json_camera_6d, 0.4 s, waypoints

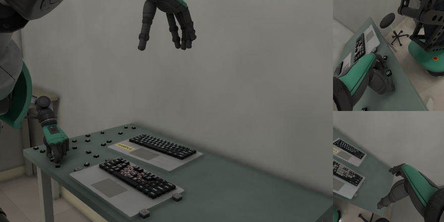R -10 -152 731, -3 96 27, 72 -16 67, 96, tips 15 -12 123, 21 106 124, 4 106 125, -13 107 122, -28 104 102. L -417 189 1189, -2 97 25, -65 -20 73, 17, tips 17 -25 106, 17 -70 107, 6 -44 74, -10 -40 66, -21 -39 60. Base. Camera 500, 2 -96 -26
{"right": {"position": [-0.010, -0.152, 0.731], "rotation": [-0.691, -0.209, 0.692, 0.722, -0.165, 0.672], "gripper": 0.096, "thumb": [0.015, -0.012, 0.123], "index": [0.021, 0.106, 0.124], "middle": [0.004, 0.106, 0.125], "ring": [-0.013, 0.107, 0.122], "little": [-0.028, 0.104, 0.102]}, "left": {"position": [-0.417, 0.189, 1.189], "rotation": [-0.758, 0.153, -0.634, -0.652, -0.201, 0.731], "gripper": 0.017, "thumb": [0.017, -0.025, 0.106], "index": [0.017, -0.070, 0.107], "middle": [0.006, -0.044, 0.074], "ring": [-0.010, -0.040, 0.066], "little": [-0.021, -0.039, 0.060]}, "base": [0.000, 0.000, 0.000]}

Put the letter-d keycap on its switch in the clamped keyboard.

{"right": {"position": [-0.010, -0.152, 0.731], "rotation": [-0.691, -0.209, 0.692, 0.722, -0.165, 0.672], "gripper": 0.096, "thumb": [0.015, -0.012, 0.123], "index": [0.021, 0.106, 0.124], "middle": [0.004, 0.106, 0.125], "ring": [-0.013, 0.107, 0.122], "little": [-0.028, 0.104, 0.102]}, "left": {"position": [-0.417, 0.188, 1.188], "rotation": [-0.758, 0.153, -0.635, -0.653, -0.202, 0.730], "gripper": 0.017, "thumb": [0.017, -0.024, 0.106], "index": [0.017, -0.070, 0.108], "middle": [0.006, -0.044, 0.075], "ring": [-0.011, -0.040, 0.066], "little": [-0.020, -0.039, 0.060]}, "base": [0.000, 0.000, 0.000]}
